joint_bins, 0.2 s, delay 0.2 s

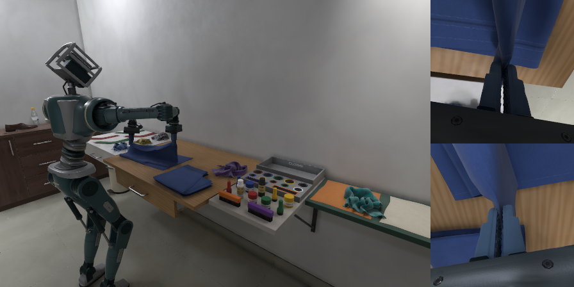R joints 94 59 -101 96 -85 86 -47, 460 -322 977, -8 1 -100, 99 -12 -8, 5. L joints 89 26 -106 87 -80 81 -37, 450 112 918, -21 3 -98, -97 11 21, 5. Torso joints 442. Base. Camera -642 -1325 1403, 82 50 -29, 52 -85 -1

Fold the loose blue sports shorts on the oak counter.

134 137 131 145 128 133 136 0 133 134 126 143 126 125 137 10 128 128 128 128
